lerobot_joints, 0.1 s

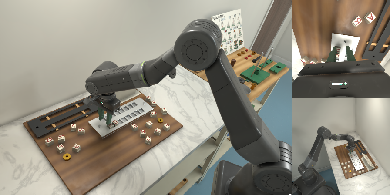R joints 2 54 68 0 58 101, 657 -82 897, 0 0 -100, 97 -23 0, 30. Torso joints 478. Base. Camera 353 530 1588, 18 -76 -63, -93 -34 14
{"j1.pos": 1.7, "j2.pos": 53.9, "j3.pos": 67.7, "j4.pos": 0.1, "j5.pos": 58.5, "j6.pos": 101.4, "grip.pos": 27, "t1.pos": 477.7, "forward.pos": 0.0, "left.pos": 0.0, "turn_left.pos": 0.0}

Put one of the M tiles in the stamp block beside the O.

{"j1.pos": -2.5, "j2.pos": 58.0, "j3.pos": 58.7, "j4.pos": 0.1, "j5.pos": 63.4, "j6.pos": 87.5, "grip.pos": 27, "t1.pos": 477.6, "forward.pos": -0.1, "left.pos": 0.2, "turn_left.pos": 0.0}
